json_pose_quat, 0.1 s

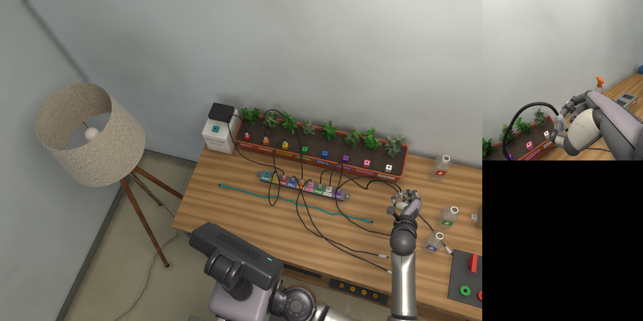R 496 -377 1181, 67 55 -50, 63 -78 -1, 2, tips 15 28 90, 16 48 91, 5 37 53, -8 36 47. Base. Camera -73 -231 2460, 38 27 -89, 33 -93 -15
{"arm": {"position": [0.496, -0.377, 1.181], "rotation": [0.171, -0.817, -0.287, -0.470], "gripper": 0.002, "thumb": [0.015, 0.028, 0.090], "index": [0.016, 0.048, 0.091], "middle": [0.005, 0.037, 0.053], "ring": [-0.008, 0.036, 0.047]}, "base": [0.000, 0.000, 0.000]}

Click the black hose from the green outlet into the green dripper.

{"arm": {"position": [0.496, -0.376, 1.181], "gripper": 0.000, "thumb": [0.016, 0.034, 0.087], "index": [0.017, 0.042, 0.088], "middle": [0.005, 0.037, 0.054], "ring": [-0.008, 0.035, 0.047]}}
